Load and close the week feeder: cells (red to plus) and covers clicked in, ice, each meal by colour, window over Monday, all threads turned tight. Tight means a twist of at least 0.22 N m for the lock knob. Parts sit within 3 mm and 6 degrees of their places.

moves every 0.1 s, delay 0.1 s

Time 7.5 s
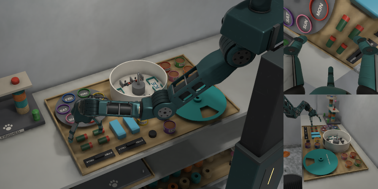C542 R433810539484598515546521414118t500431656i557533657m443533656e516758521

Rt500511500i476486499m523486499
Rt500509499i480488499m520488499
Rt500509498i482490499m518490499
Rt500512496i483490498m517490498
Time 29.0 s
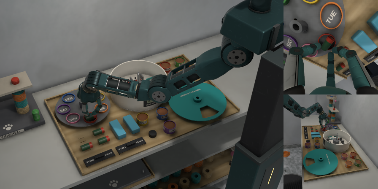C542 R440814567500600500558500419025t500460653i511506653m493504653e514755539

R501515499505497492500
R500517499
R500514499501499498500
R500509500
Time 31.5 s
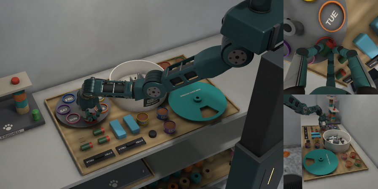C542 R440820567508600505560499420019t500469655i511506652m492505653e510750538

R510473518500501501500
R519473530501501502500
R525476540501501502500
R528477545501501502500
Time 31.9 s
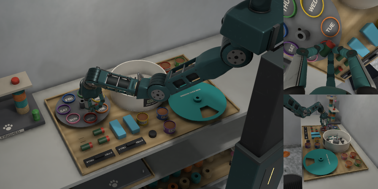C542 R444810574506600505560501420019t500469655i511506652m492505653e515755541

R528477547501502503500
R529480548501502503500
R529483548501501502500
R529492548501501502500
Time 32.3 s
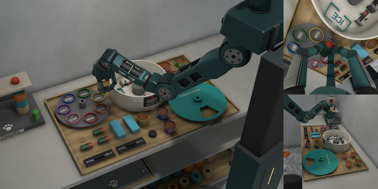C542 R457801595502600506558504418019t500469655i511506652m492505653e524760550

R530502548501502503500
R529514546501502503500
R527522545502501502500
R525526541502501502500
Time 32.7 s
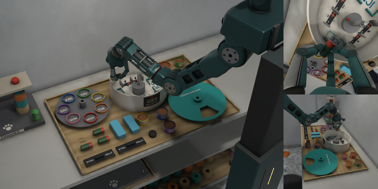C542 R471802618498600508555508417019t500469655i511506652m492505653e534763560

R522526535501501502500
R514522523501501502500
R506516511
R502510503
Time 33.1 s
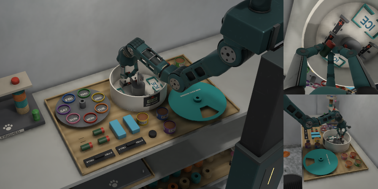C542 R478812630495599509554510417019t500469655i511506652m492505653e537763564

R500505500
hold
R500501499
hold
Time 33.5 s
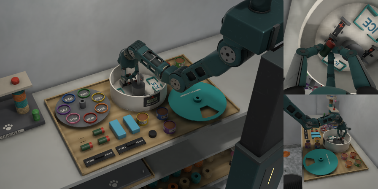C542 R479815631495599509554511417019t500469655i511506652m492505653e538764564

hold
hold
R499501500505499496500
R498503500510498493500
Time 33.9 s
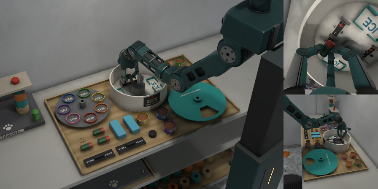C542 R479815631497599512555512417019t500469655i511506652m492505653e538764563

R499507499508498494500
R500511499503499498500
R501512500499500501500
R501511501498500503500
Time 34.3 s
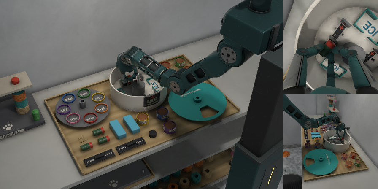C542 R479819631501598518557514419019t500469655i511506652m492505653e537764562

R501508501499500503500
R501505500499500503500
R501502500499500502500
hold
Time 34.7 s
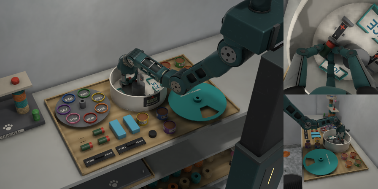C542 R479822631498599517556515419019t500469655i511506652m492505653e538765562

hold
Rt500492499i499499501
Rt500494498i498499501
Rt500495498i497498501
Rt500490499
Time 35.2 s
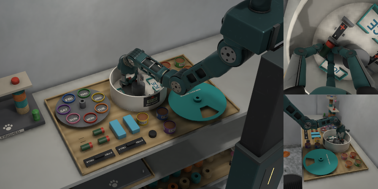C542 R479822631497599517556515419022t500464654i510506653m492505653e538765562

Rt500491501i499499499
Rt500494501i501501499
Ri504503500
Ri504503500
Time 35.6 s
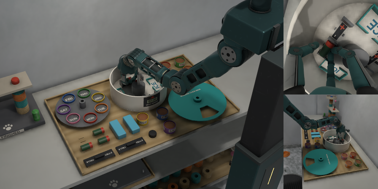C542 R479822631497599517556515419027t500455654i510506653m493504653e538765562

hold
Ri499500499
hold
Ri497499500
hold
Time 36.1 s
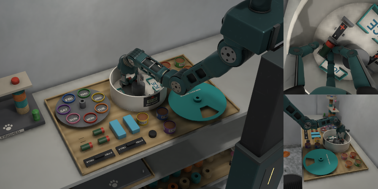C542 R479822631497599517556515419028t500455654i511507653m493504652e538765562

R500500499
R501498498
R501491499
R500482499t500503500
R498469495t500504499
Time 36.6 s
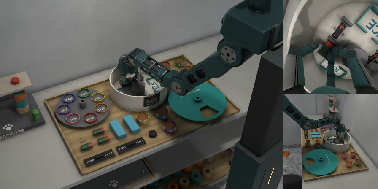C542 R479819631497599517556515419028t500455654i511506653m493504652e539765561

R495461488499501500500t500505499
R490465474498501500500
R485474460497502500500t500503499
R481484449497503500500
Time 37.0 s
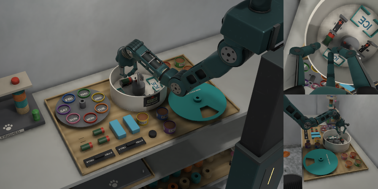C542 R477806625497599516555515418024t500459653i511506653m493504652e537766559

R478488444497503501500
R478494442496503501500
R478499442496503501500
R478506442496503500500
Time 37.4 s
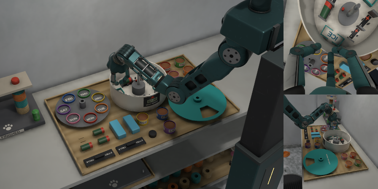C542 R467800598496599511551511415023t500461652i511506653m493504652e533768547

R478511442496503500500
R478514443496503501500
R478516443496503501500
R478516443496503501500
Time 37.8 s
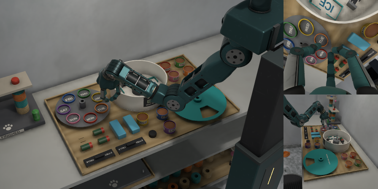C542 R457805573495600506547507412023t500461652i511506653m493504652e528767537

R478515443496503500500
R478515443497503500500
R478516444497503501500
R479515445496503501500
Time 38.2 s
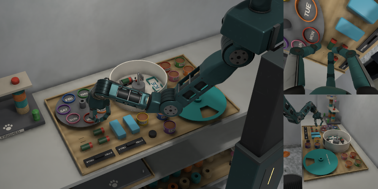C542 R448811551495600502543503410023t500461652i511506653m493504652e524765529

R481513450496503501500
R486510463
R491506477498501501500
R496504490
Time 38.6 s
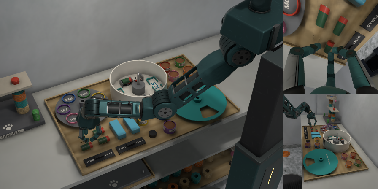C542 R440817530494600498540500408023t500461652i511506653m493504652e516758521

R499503497
R500502500500500500500
hold
R500501501
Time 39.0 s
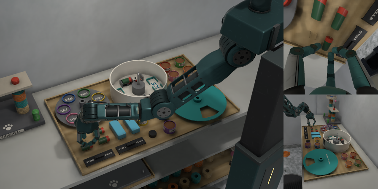C542 R439819527494600497539499408023t500461652i511506653m493504652e515757519

hold
hold
hold
Ri497498500m496502500
hold
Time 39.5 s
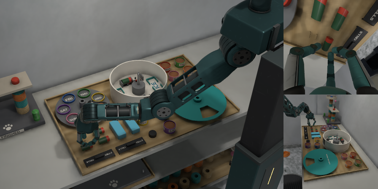C542 R439819527494600497539499408023t500461652i511506653m493504652e515757519

hold
hold
hold
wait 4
R500508499500501500500
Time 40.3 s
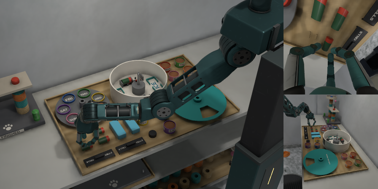C542 R439819527494600497539499408024t500461652i508504653m489506652e515757519

R499515498
R499517498
R500515499
R500511501
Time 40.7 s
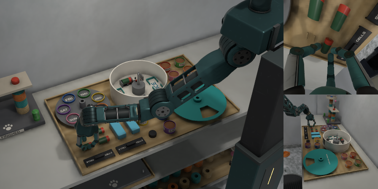C542 R439825527494600497538499408024t500461652i508504653m489506652e513755519

R499505502
hold
hold
R500500500
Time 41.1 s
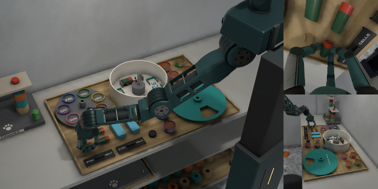C542 R438827527494600497538499408024t500461652i508504653m489506652e513754519

Ri499500499
Rt500509500
Rt500508501
Rt500508501
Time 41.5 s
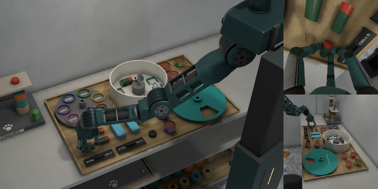C542 R438827527494600497538499408021t500465653i507504652m489506652e513754519

Rt500508500i499500500
Rt500510499m501500500
Rt500510499
Ri498499500m502499500
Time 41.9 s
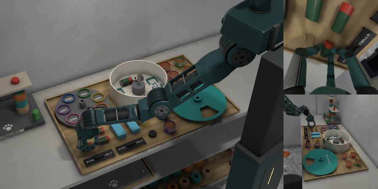C542 R438827527494600497538500408020t500468655i508505653m489506653e513754519

Ri497498500
Ri496498499m503498500
hold
hold
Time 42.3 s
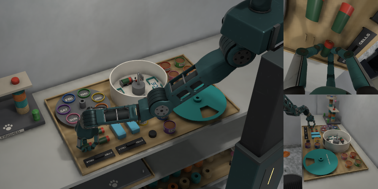C542 R438827527493600497538500408019t500468655i508504654m489506653e513754519

hold
R501494500
R501485501
R503473507
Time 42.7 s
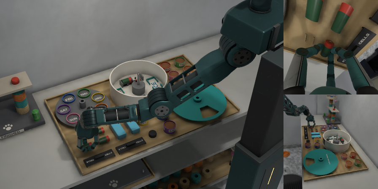C542 R439826527494600497538499408019t500468655i508504654m489506654e513755519

R508466516
R515469531501500500500
R521476544
R524481550501500500500
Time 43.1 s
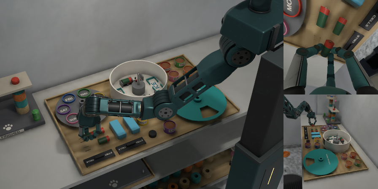C542 R442813534493600497538500408019t500468655i508504654m489506654e518760523

R524481551501500501500
R524481552502500501500
R525481551
R525482551501500500500
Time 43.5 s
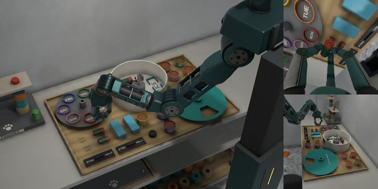C542 R453805556492600499538502408019t500468655i508504654m489506654e527767532

R524482551502500500500
R525484552502500500500
R525486553
R525488553502500501500
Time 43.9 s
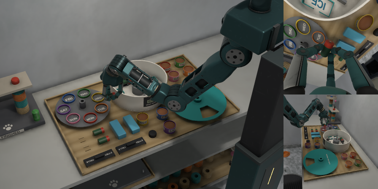C542 R464797579492600501538504408019t500468655i508504654m489506654e532768542

R525489553
R526492553
R525495554502500501500
R525500554
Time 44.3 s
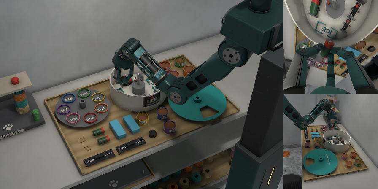C542 R476792605491600503538506408019t500468655i508504654m489506654e537767555

R525506552502500500500
R524515550502500501500
R522526545
R518535537
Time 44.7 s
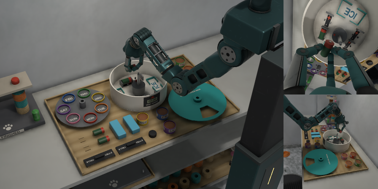C542 R487797627489599505538508408019t500468655i508504654m489506654e542766564

R513539527502500500500
R507532515
R502522505
R500512500
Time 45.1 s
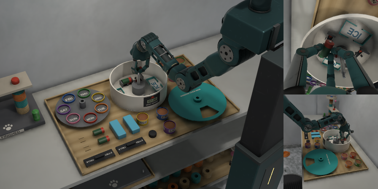C542 R492811638490599506539509408019t500468655i508504654m489506654e545766566

R500507498
hold
R499501500
hold
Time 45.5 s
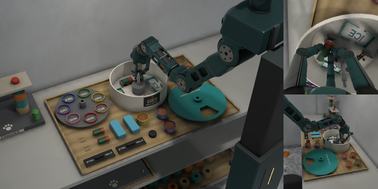C542 R492814638490599506539510408019t500468655i508504654m489506654e545766566

R500500500
hold
hold
R499502499503501500500
R497505499506501500500
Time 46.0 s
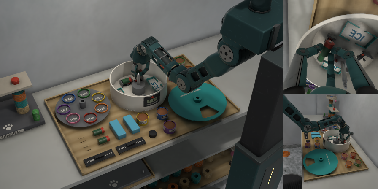C542 R492815638490599508538511408019t500468655i508504654m489506654e545767565

R498509499
R499511500
R500512500500500501500
R501511500499500503500
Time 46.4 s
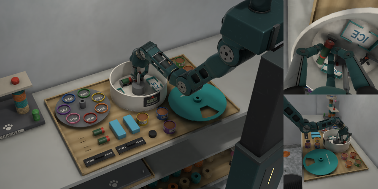C542 R491819638489599512538515409019t500468655i508504654m489506654e546768564

R502508500499500504500
R501505501499500503500
hold
R500500500
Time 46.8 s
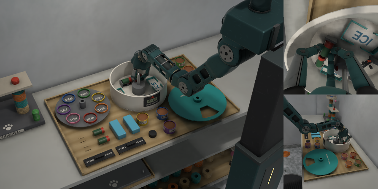C542 R492822638485598510537515408019t500468655i508504654m489506654e547768563

hold
hold
Rt500491500i500500499m499501499
Rt500493499i501501499m496502500
Rt500495498i502501500
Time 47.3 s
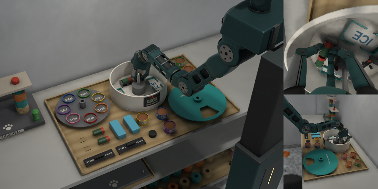C542 R492822638485598510537515408023t500462655i508504653m489507653e547768563

Rt500492498i501500499m499500499
Rt500495499i499500500m502499499
Rt500499500
Rt500503500m502499500
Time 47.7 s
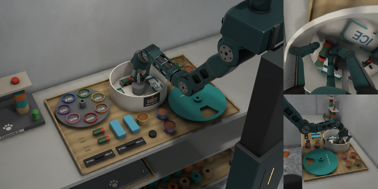C542 R492822638485598510537515408028t500456653i508505653m488507653e547768563

Rt500504499
hold
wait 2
R501498499
R501491498
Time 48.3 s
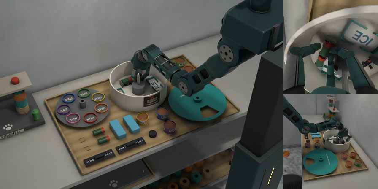C542 R492822638485598510537515408024t500461653i508504653m489506653e547768563

R500481498
R496467493499500500500
R493455486
R490451478498500500500
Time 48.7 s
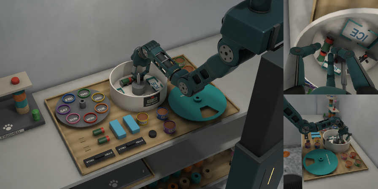C542 R491811635485598510537515408024t500461653i508504653m489506653e546769563

R488457473
R488470473498500499500
R487485473
R483497465497499499500
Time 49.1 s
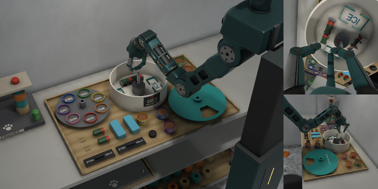C542 R487796625485599508537513408024t500461653i508504653m489506653e543768561

R479505453
R476509447497499500500
R475511444496500500500
R474513444496500499500
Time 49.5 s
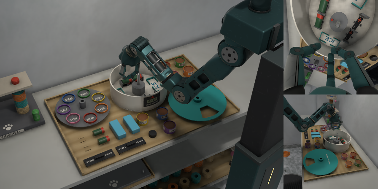C542 R476797604486599504538509408024t500461653i508504653m489506653e540771550

R475515446497499499500
R476518447497499499500
R476520447497500500500
R476522447497500500500
